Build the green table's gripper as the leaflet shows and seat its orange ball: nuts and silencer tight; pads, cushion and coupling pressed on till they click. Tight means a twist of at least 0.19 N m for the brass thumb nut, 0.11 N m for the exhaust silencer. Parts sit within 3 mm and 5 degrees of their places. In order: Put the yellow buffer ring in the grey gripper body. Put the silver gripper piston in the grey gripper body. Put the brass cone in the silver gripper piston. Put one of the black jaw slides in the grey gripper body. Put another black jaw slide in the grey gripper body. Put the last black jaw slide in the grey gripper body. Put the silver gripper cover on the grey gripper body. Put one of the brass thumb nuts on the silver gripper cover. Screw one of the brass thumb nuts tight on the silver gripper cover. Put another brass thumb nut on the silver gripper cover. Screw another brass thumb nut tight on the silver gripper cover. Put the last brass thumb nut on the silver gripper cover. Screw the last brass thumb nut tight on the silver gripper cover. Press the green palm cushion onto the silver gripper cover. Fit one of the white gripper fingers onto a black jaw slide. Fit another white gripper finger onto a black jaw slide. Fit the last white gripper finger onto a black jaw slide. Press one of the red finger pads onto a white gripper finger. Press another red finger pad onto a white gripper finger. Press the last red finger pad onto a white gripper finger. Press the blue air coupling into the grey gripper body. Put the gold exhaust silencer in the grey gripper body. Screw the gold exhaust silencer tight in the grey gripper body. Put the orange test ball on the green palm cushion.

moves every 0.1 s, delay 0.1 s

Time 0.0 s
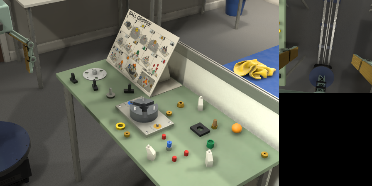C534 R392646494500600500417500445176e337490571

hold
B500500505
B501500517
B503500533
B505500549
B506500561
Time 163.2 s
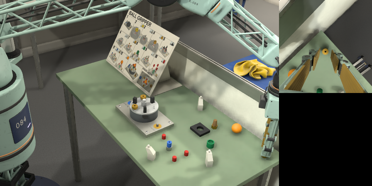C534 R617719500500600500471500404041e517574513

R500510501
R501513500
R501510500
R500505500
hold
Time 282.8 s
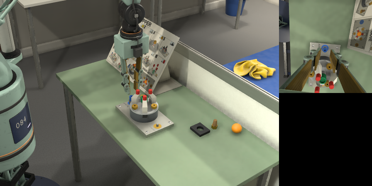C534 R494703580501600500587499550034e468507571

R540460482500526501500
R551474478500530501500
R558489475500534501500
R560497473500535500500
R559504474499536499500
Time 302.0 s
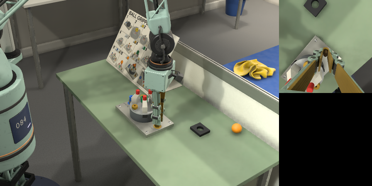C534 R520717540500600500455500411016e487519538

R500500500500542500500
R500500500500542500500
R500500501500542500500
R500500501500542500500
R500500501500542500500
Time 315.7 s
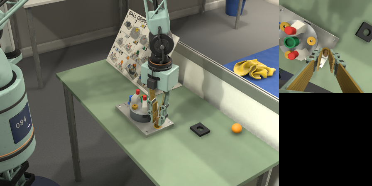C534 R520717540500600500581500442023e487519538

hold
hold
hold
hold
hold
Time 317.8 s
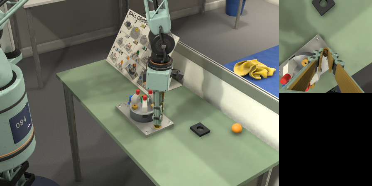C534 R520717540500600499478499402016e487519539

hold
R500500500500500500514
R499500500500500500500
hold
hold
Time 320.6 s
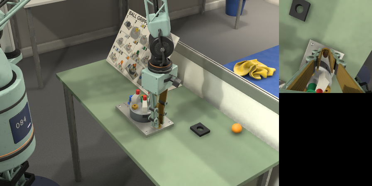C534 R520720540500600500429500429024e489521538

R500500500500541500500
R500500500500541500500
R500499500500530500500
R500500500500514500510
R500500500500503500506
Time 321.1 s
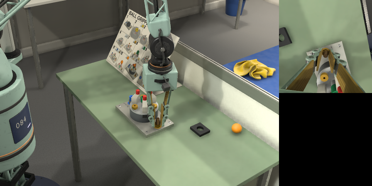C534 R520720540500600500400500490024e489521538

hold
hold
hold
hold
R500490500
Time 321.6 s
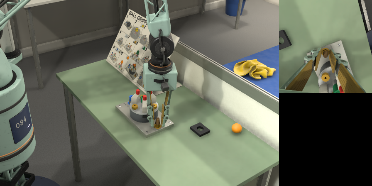C534 R520720540500600500400500493031e489521538

R500480500500500500525
R502470499500499500500
R509469499500496500500
R524474499500489500500
R540483498500481501500
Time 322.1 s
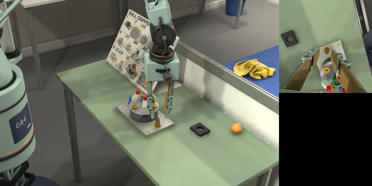C534 R522707540501600500401501489049e482513538

R551494497500473501500
R554499497500469500500
R552502497500467499500
R550503497500467499500
R548504497500467498500
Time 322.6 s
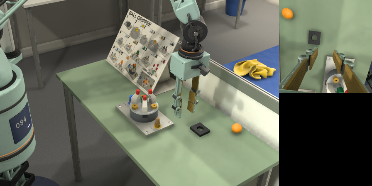C534 R548705538499600500420499441056e486518536

R547505498500467498500
R547505498500467498500
R548506497500467498500
R551507497500467497500
R553508497500468497500
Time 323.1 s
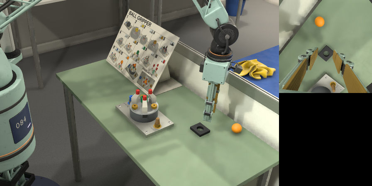C534 R573707537498600500468499405056e497531535

R550509498500473497500
R544510498500480497500
R533510498500488497500
R522510499500494497500
R510507500
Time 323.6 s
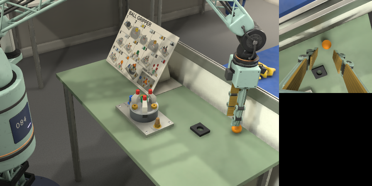C534 R595711536498600500506500400056e507548534

R503503500
hold
hold
R500510500
R501520499
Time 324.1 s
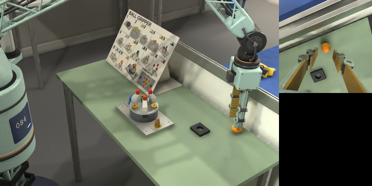C534 R596713536500600500507500400056e508549534

R501525499
R500520500
R500510500
hold
R500500500
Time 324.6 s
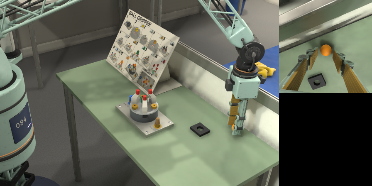C534 R597722536500600500507500400056e511556534

R500499500500500500479
hold
R500500500
hold
hold
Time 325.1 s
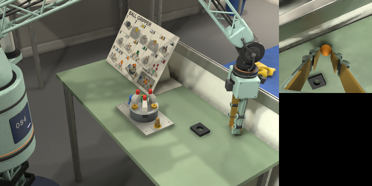C534 R597722536500600500507500400038e511556534

hold
hold
hold
R500490500
R499480500500501500500
R495466501500502500500
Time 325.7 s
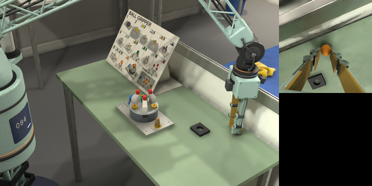C534 R597721536500600500507500400036e511555534

R490459503500504501500
R479454506500505501500
R469454509500507501500
R457461513500508501500
R450468515500508501500
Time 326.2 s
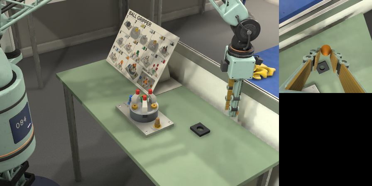C534 R588700538501600500499500400036e500536536

R446477515500509502500
R444482515500510503500
R443486516500510503500
R441488517500510503500
R441491516500510503500
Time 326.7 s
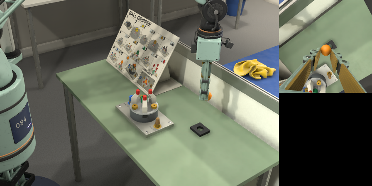C534 R561688546503600500482500402036e482513541

R441493516501510503500
R440495517501509503500
R440496516500509503500
R441500517500508503500
R442502516500507503500
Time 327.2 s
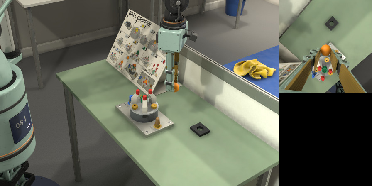C534 R530684554503600500465501406036e466499546

R447506514501506503500
R456509512501504503500
R470514508501503503500
R483515505
R493511502
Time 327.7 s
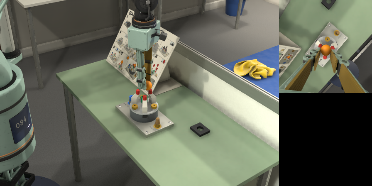C534 R505687561502600500456501410036e458494552

hold
hold
R500500500500500501500
hold
hold
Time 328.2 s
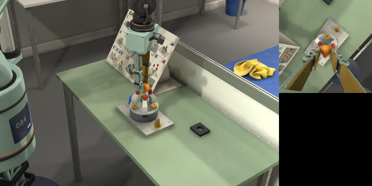C534 R504690562500600500455500410036e460496553

hold
R500503499
R500505499
R500506500
R500505500
R500505500
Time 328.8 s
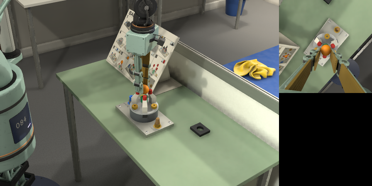C534 R504692561500600500455500410036e462497553

R500505500
R500505500
R501505500
R501506500
R500506500
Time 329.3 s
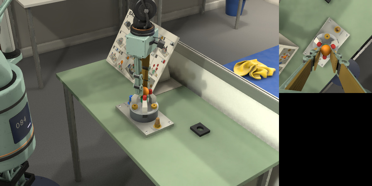C534 R504694561500600500456500410036e464499553

R499506500
R500505500
hold
hold
hold
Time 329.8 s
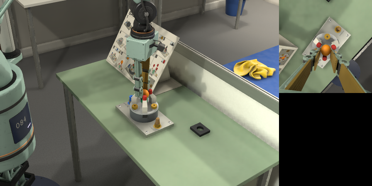C534 R504697561500600500456500410036e467501554

R500500500
R500500500500500500510
hold
R500500500
hold
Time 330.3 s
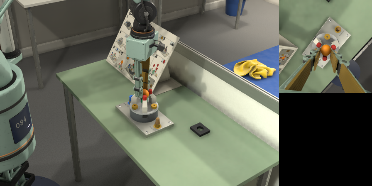C534 R504697561500600500456500410041e466501554

hold
hold
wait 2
R500490500
R500478500
R499462500
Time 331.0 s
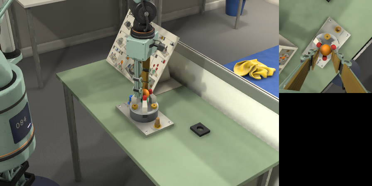C534 R504696561500600500455500410046e465500553

R500454500
R500449500
R500450500
R500460500
R499471500
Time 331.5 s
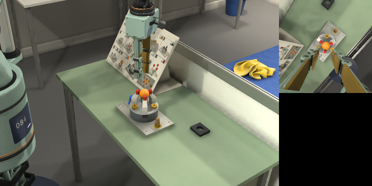C534 R504672561501600500456500410046e445485549

R500486500
hold
hold
hold
hold
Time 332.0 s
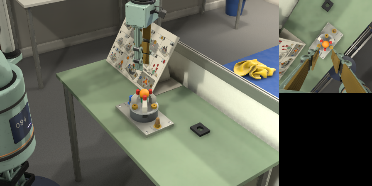C534 R504665561500600500456500410046e439482548

hold
hold
hold
hold
hold
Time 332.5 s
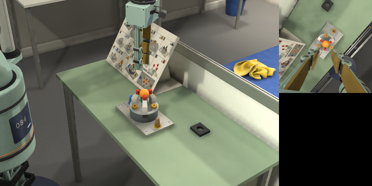C534 R504665561500600500455500410046e439482548

hold
hold
hold
hold
hold
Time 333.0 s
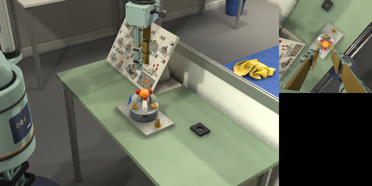C534 R504665561500600500456500410046e439482548

done
